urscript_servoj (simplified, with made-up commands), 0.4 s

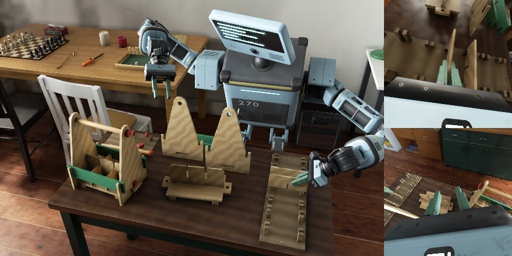R joints 40 122 16 118 -64 36 4, 521 -318 376, 78 34 -53, 48 -86 16, 36. L joints 90 57 -57 102 -67 67 -56, 515 192 68, 1 -76 -65, -100 -1 0, 6. Torso joints 315. Base. Camera 1598 126 1010, -79 -25 -56, -28 96 -2
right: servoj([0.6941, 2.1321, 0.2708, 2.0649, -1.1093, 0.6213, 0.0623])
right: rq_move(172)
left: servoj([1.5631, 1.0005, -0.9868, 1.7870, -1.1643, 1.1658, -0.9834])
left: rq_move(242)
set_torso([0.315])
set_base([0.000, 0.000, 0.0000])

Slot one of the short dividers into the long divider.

right: servoj([0.6933, 2.1319, 0.2698, 2.0654, -1.1104, 0.6201, 0.0627])
left: servoj([1.7378, 1.0001, -0.9506, 1.8004, -1.0933, 1.2841, -0.8461])
left: rq_move(255)
